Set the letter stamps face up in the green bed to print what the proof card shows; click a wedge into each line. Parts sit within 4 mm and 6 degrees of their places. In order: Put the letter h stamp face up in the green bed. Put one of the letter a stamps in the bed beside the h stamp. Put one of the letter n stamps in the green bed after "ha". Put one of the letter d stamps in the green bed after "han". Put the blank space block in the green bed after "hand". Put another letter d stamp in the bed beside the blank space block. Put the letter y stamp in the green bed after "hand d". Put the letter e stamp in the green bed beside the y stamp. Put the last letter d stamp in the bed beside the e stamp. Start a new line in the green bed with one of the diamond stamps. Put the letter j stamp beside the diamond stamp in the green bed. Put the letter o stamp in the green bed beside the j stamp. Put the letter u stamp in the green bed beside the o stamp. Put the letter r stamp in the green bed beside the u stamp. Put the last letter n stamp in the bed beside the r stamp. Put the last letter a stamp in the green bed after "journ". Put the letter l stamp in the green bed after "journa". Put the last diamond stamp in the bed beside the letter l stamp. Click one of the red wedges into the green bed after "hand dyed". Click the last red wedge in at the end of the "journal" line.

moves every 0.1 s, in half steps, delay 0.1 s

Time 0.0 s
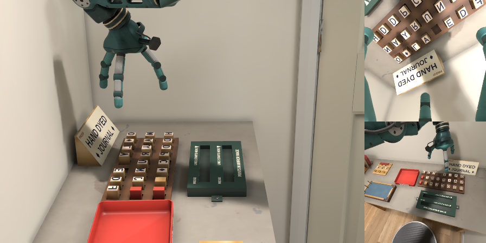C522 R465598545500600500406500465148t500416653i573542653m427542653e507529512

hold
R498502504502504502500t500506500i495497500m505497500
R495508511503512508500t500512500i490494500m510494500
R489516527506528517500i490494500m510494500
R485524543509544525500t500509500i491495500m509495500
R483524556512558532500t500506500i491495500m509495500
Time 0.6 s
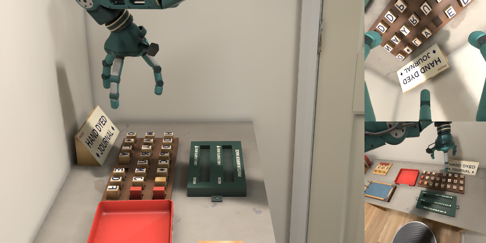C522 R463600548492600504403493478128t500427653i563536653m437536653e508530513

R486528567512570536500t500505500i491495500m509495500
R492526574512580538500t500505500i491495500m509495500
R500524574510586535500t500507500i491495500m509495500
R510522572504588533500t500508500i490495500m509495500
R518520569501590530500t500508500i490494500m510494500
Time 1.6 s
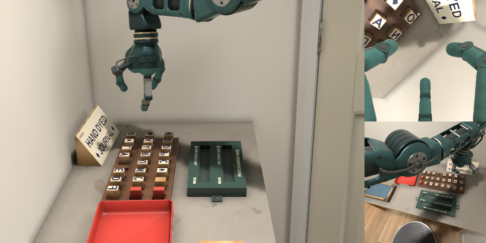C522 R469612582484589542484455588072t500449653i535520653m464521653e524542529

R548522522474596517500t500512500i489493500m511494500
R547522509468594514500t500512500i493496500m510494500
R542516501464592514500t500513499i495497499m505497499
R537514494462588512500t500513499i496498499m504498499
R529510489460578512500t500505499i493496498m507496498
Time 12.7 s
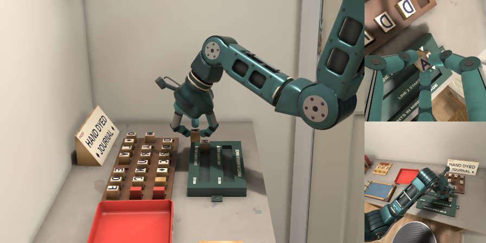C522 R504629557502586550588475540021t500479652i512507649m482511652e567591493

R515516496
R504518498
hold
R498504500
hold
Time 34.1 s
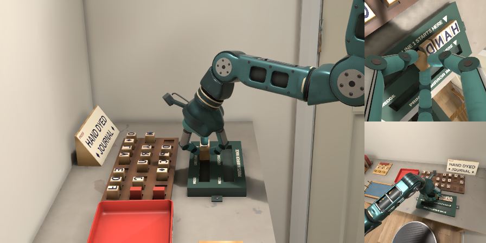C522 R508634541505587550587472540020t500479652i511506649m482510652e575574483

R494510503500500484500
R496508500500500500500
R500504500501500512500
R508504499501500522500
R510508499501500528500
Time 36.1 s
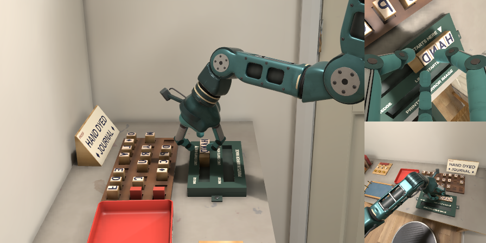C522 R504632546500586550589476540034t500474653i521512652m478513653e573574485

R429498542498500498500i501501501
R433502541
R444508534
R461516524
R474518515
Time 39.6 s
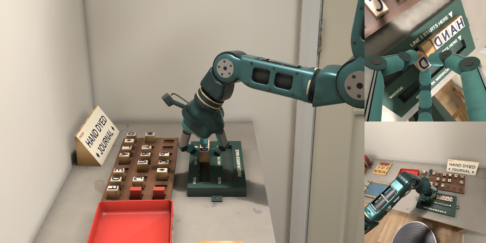C522 R507632536502587550588475540021t500479652i512507650m482511652e579575481

hold
hold
R496506504502498484500
R491514507503494470500
R489514507501496472500
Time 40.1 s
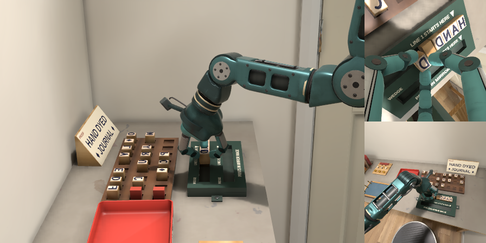C522 R507634536508586551586468540021t500479652i512507650m482511652e577575482

R494512503500498484500
R496506502500500500500
R500504500501500512500
R506504499501500522500
R510508499501500528500
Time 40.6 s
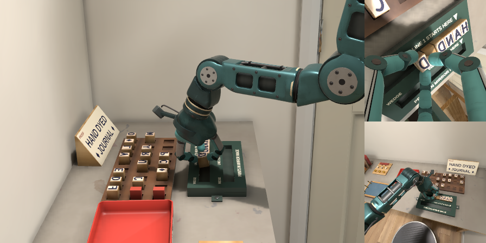C522 R506636537511585551584464541021t500479652i512507650m482511652e572574484

R510510503501500522500
R506510505501500512500t500504499m505497499
R501506506t500501500m502499500
R501504506t500499500m499500500
Ri501501500
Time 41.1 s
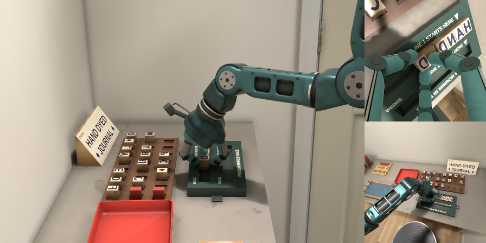C522 R507638538500586552588476541022t500479653i512507650m481511653e579575481

R500500502t500498499i502501500m498501499
Rt500498499i503502500m498501499
R500498500t500497500m498501500
R500484500i504502500
R500472500i505503502
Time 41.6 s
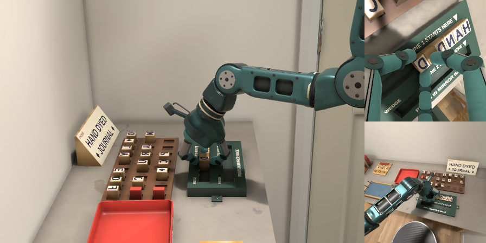C522 R507638539500586552588475541028t500475652i515509650m479512652e578575481

R491470505i506503502
R481476512498500500500i505503502
R459482522496502500500
R442488532494502499500i502501501
R427494542492500499500
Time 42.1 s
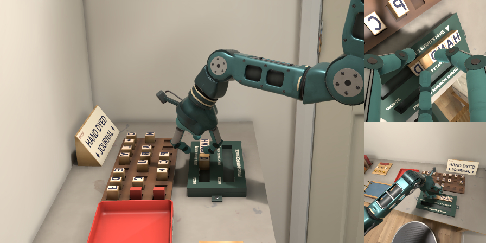C522 R502632542500586550588476541033t500475652i521512652m478513652e575574484

R420498547492500499500
R416498551492502499500
R418498549492502499500
R425502544492500501500
R435508537492500501500
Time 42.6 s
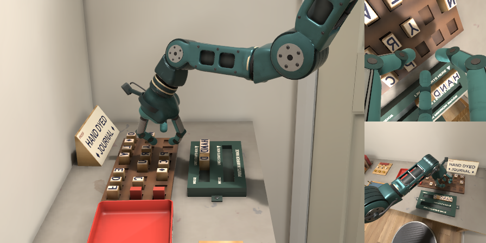C522 R481631554502590544588478542034t500475652i522513652m478513652e552567498

R455516525
R472520515496500500500
R487516505
hold
hold
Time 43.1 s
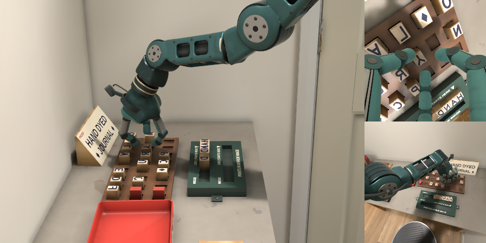C522 R472635559502591540588479542034t500475652i522513652m478513652e538555509

hold
R502502500
hold
R498506500
R496516500500502500500
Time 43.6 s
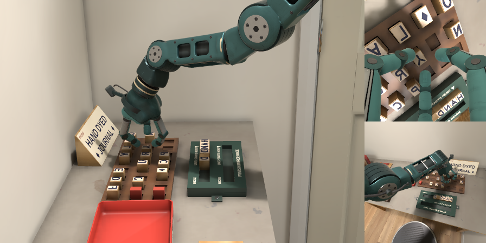C522 R472635559502591541588479542034t500475652i522513652m478513652e538555509

R498522500
R500520502
R500514500t500505500i495497500m505497500
R500508500t500511500i490494500m509495500
Rt500502499i496498499m503498499
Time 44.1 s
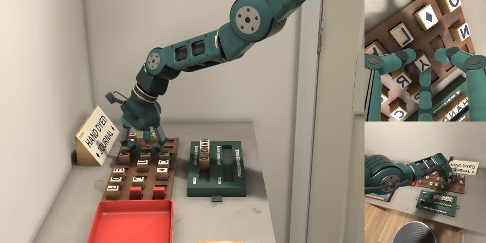C522 R471640559502591541589479542030t500477652i520512653m480512653e534551511

R500502500t500504498i494496497m507496497
Rm507496495
Rt500507498i495497498m508495497
R500492500
R500480500
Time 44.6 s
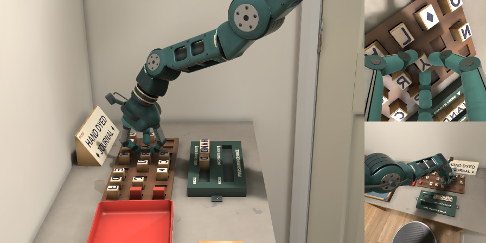C522 R471640559502591540588479542021t500479652i512507650m482510652e533550511

R502468498504496504500
R507460495511488513500
R511458493516482520500
R517464488518468516500
R522474484517452506500
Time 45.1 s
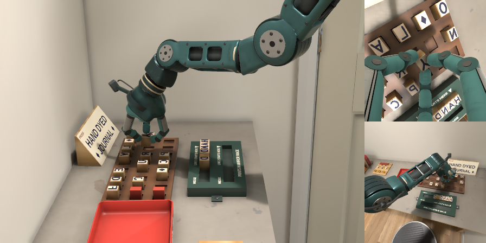C522 R472631558489588547586485549020t500479652i511506650m482510653e545561504

R529486479517438494500
R531494477516428486500
R535498476516422482500
R535498474517422478500
R535498472517422476500
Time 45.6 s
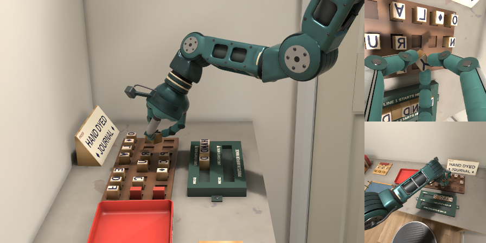C522 R480628552467583546541469586020t500479652i511506650m482510653e557568499

R533498474517422476500
R533500476519424476500
R533500476521424476500
R533500474521422478500
R535498474520422480500
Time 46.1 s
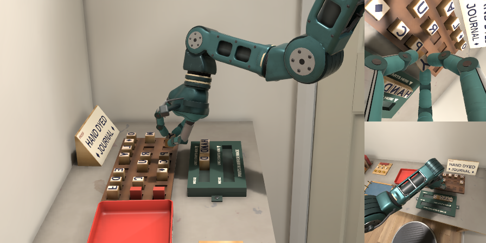C522 R489627545456584533470452583020t500479652i511506650m482510653e559569498

R535498476520422482500
R533498476520420484500
R533500474522420486500
R531500473521420488500
R533502474517418488500
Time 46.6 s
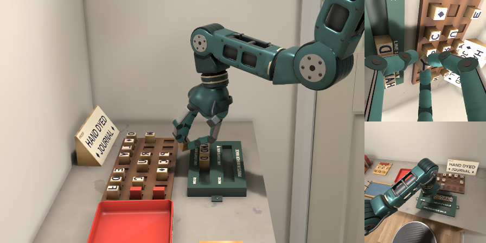C522 R497627539451586517423449538020t500479652i511506650m482510653e563571495

R531502475512418485500
R529502477499420478500
R522504480485424470500
R515508490476438465500
R507514495472460465500
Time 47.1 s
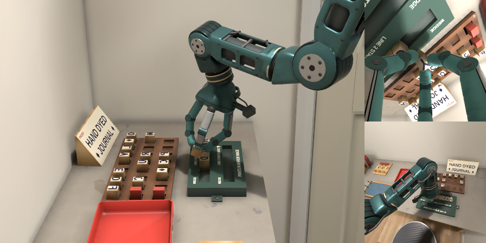C522 R505628531468593483412464470020t500479652i511506650m482510653e562571494

R500516498472474465500
R500516498474480465500
R500516498482488478500
R502516496493496491500
R504514496498500498500
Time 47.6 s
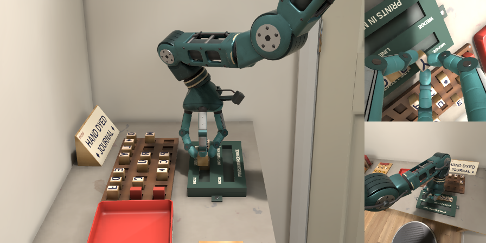C522 R507632530498591459412479458020t500479652i511506650m482510653e544559508

hold
R500500500
hold
R500502502502500502500
R504508504500500518500
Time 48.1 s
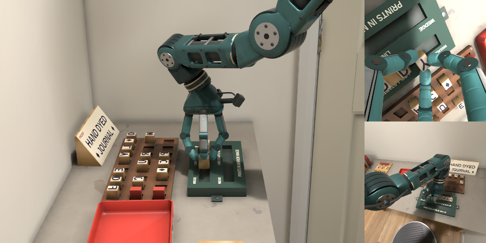C522 R507634530498591459412480458020t500479652i511506650m482510653e543559508

R509514505500498534500
R512514503500498532500
R510510503502500518500
R504508502502500504500
R500506502499500492500
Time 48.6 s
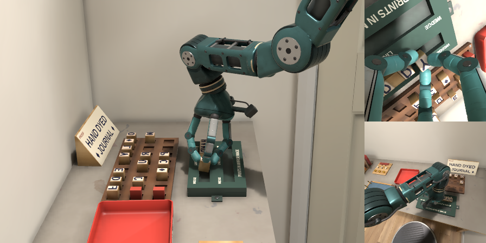C522 R509636531480589460418463457020t500479652i511506650m482510653e553565504

R494506501498500480500
R490508501499500472500
R490508501501500476500
R494506503499500488500t500505498m507496497
R497506508t500502499m503499499
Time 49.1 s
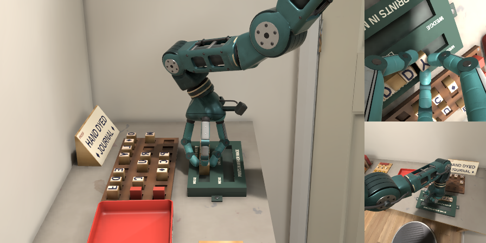C522 R507638531496591459412477457019t500479652i511506650m482510653e544559509

R499504510500500500500t500499500i501500500m499500500
Rt500499500i501501500m499501500
Rt500498500i502501500m498501500
Rt500498500i502501500m498501500
R500498500t500496500i504502500m497502500
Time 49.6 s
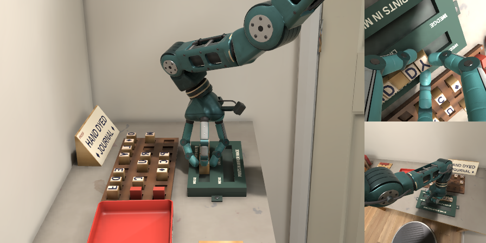C522 R507639533497591459412478457024t500477653i512507650m480511653e541556512

R500486500
R500472500
R498466498509510507500t500501500i505503502
R493468495520524516500t500501500i506503502
R485474490531544528500
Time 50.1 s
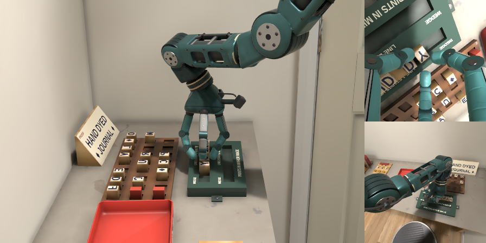C522 R506634533492593463411476461031t500474653i517510651m477513653e544559509

R477478489536564536500i504502502
R469484488528580535500i502501501
R461492489515586530500
R455498493500586520500
R452500495487584511500
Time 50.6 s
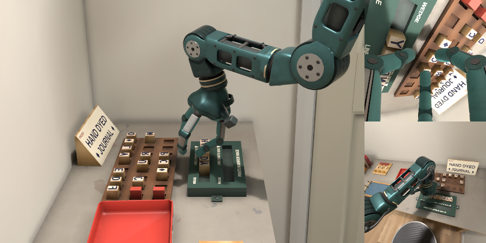C522 R498629531456590504411456512035t500474653i522513653m477513653e561570494

R450500496481582508500
R452502495481582508500i501500500
R455502493481582508500
R455500493481582510500
R454500495481582510500
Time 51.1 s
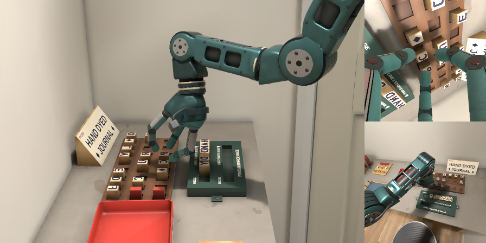C522 R485630530459589522448458574035t500474653i522513653m477513653e556569495

R452502495483582510500
R452502495485582512500
R454502495488582513500
R454502495490582513500
R453502493492584513500
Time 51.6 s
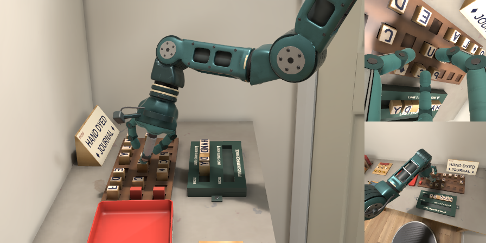C522 R473630529473589536517467593035t500474653i522513653m477513653e551567495

R453504493496584514500
R453504493499582512500
R456508495503576512500
R460510495505566511500
R470518495505550507500
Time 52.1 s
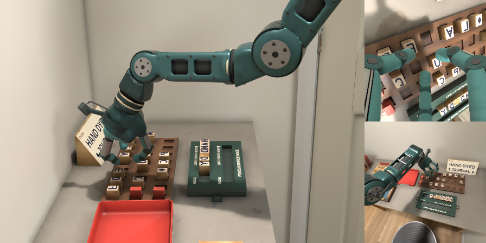C522 R462631528492588547574474562035t500474653i522513653m477513653e542563492

R480520498504532504500
R492516499502516502500
hold
hold
hold
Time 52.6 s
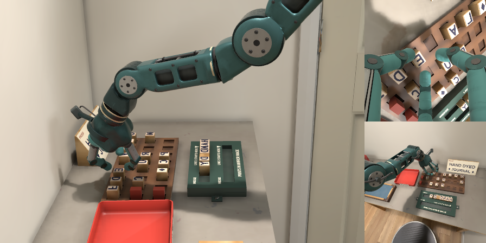C522 R458635528502587550588475540035t500474653i522513653m477513653e532557491

R498510500
R496520500
R498522500
R500518500t500503500i497499500m504498500
R502512500t500509500i493496500m508495500
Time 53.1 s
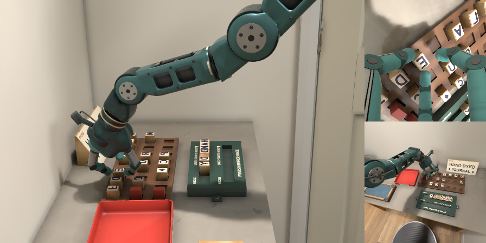C522 R458639528502587550588475540035t500474653i522513653m477513653e530555491

R500506500t500503499i498499499m503498499
R500502500t500505498i494496497m507496497
Rt500505497i494497497m508496496
hold
R500498500
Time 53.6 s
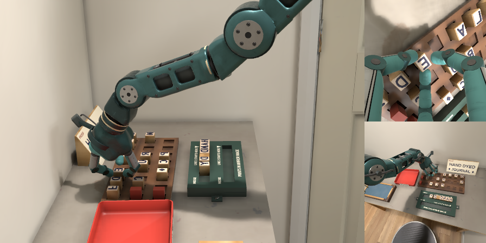C522 R458640528502587550588475540023t500479652i515508650m482510652e529554492

R500488500
R502472500
R510458499
R524452499
R544464499
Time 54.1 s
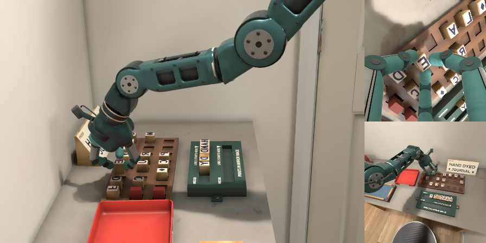C522 R459633528502587550588475540021t500479652i513507650m482510652e533558491

R563480499
R579494497
R587498496
R593500497
R593500499
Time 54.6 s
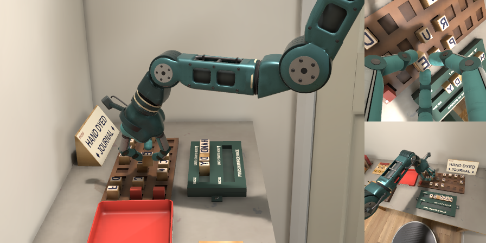C522 R478630527501587550588476540021t500479652i513507650m482510652e553569487

R593500497
R591500496
R583500497
R571502498
R551508498
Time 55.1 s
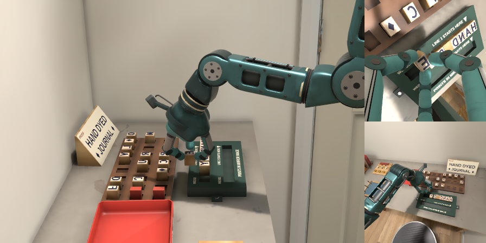C522 R501629526501587550588476540021t500479652i513507650m482510652e575575481

R532514500
R516516500
R504516500
R500512500
hold
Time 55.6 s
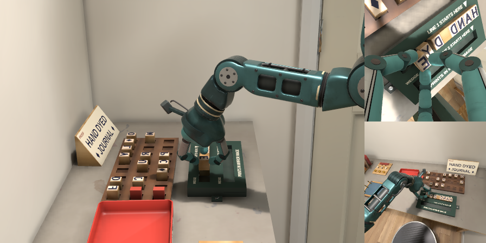C522 R507633526502587550588475540021t500479652i513507650m482510652e582575478

hold
hold
R496508498502502484500
R492514497504502468500
R488514499503500472500
R492512501502500484500
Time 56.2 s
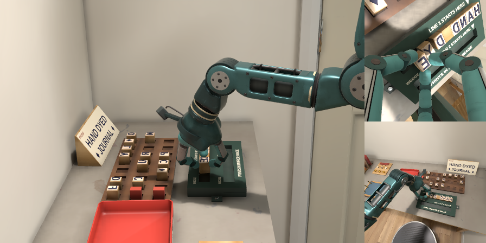C522 R507635526511585551585465539021t500479652i513507650m482510652e577575480

R498508502500500498500
R500502500501500512500
R508504501499500524500m506495497
R510508501501500528500m506495497
R508510503501500522500m506495497
